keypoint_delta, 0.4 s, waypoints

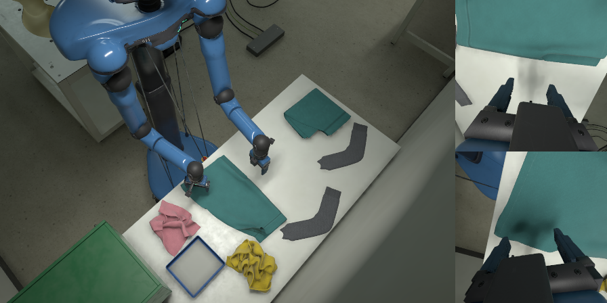R -100 1627 583, 0 100 0, 98 0 -20, 92. L 199 1539 660, 5 100 -6, -63 8 77, 70. Base. Camera 2513, 3 90 43, 100 -3 0

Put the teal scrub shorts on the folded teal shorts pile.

R581499430536499534460500469 L479563467494496510493504508 B500500500
